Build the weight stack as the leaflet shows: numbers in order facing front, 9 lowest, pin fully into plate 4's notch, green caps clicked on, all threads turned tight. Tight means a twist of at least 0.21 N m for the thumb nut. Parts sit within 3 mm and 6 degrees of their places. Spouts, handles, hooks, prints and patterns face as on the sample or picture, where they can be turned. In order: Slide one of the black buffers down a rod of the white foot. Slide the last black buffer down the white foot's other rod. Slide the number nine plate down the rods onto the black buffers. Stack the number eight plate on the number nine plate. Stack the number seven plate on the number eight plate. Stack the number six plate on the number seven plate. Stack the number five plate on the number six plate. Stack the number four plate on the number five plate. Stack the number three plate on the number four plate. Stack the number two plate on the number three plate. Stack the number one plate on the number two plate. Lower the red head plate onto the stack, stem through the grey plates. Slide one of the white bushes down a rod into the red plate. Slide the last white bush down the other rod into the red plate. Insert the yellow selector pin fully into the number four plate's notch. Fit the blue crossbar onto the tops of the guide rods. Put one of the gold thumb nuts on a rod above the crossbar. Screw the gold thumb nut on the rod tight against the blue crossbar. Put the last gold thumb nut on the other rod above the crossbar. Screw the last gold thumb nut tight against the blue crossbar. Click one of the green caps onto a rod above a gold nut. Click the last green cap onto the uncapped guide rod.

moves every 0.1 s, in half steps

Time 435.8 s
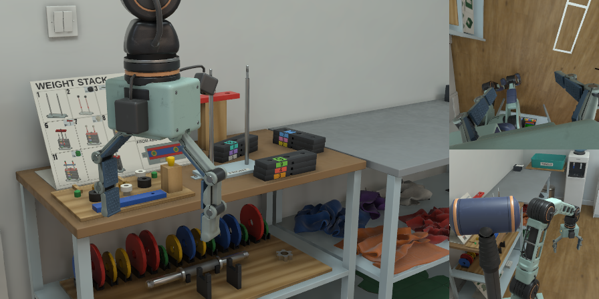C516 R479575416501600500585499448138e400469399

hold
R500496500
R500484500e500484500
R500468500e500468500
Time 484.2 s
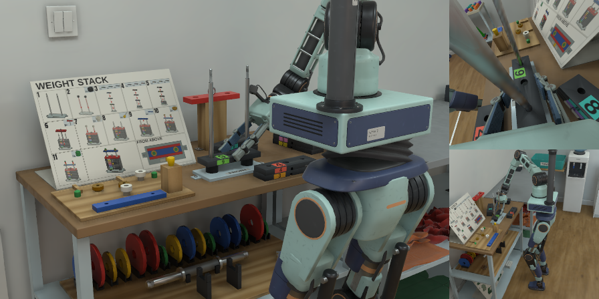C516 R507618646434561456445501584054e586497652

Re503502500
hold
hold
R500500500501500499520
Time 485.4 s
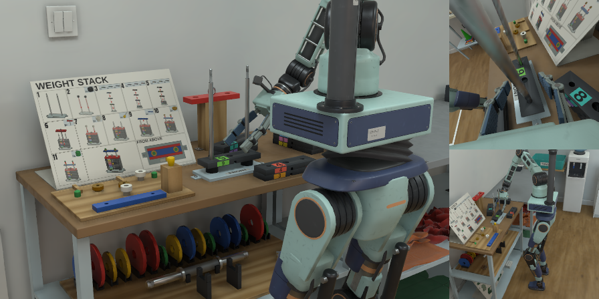C516 R513609650435565462450501587075e588486647

R532448520502510490500
hold
hold
hold
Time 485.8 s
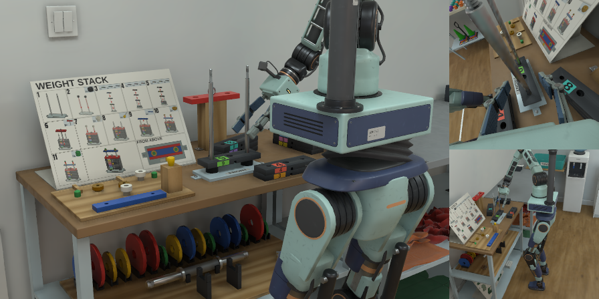C516 R517603652436569465455502589075e589478642

R521462516504508493500
R541424533506514486500
R551406537508516482500
R545410537505518482500
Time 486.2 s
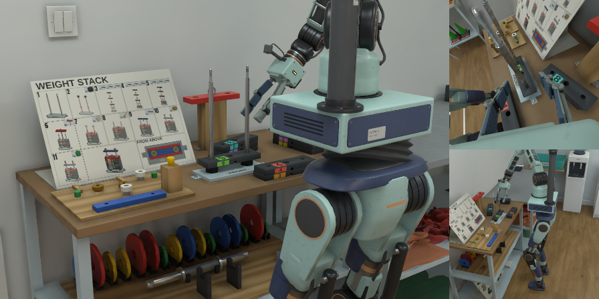C516 R524589658440575474463502593075e587464631

R542408543506520480500
R538410541506522480500
R530414541506526483500
R521418543506530483500
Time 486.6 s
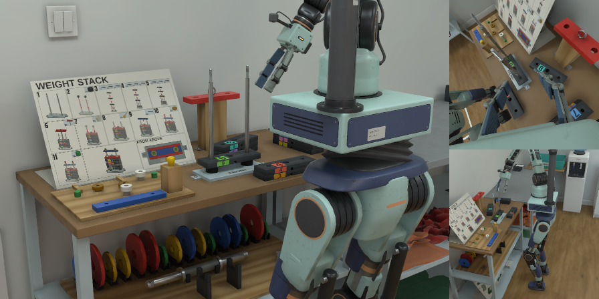C516 R533569667447584488480501598075e581448614

R513428540506532483500
R504442534505532485500
R499456531505534487500
R493466528503536489500
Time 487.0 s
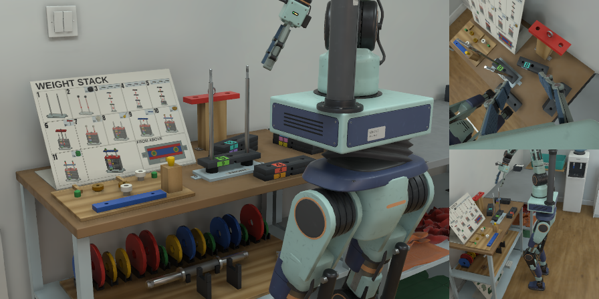C516 R534556675457590505505498600075e574441601

R491474522502536490500
R488478522502536493500
R485484519502536493500
R484488518502538493500
